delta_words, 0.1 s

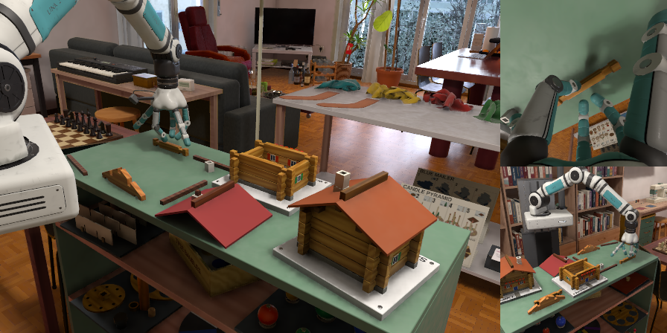R -230 423 1222, 0 100 0, 62 0 79, 25, tips 0 -21 146, 113 -37 129, 12 17 146, -12 16 146, -113 -37 129. Base. Camera 470, 1 39 92, 100 -3 0

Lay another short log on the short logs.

R down 10 close 1t500501500i500500500m500500500r500500500l500500500 B500500500
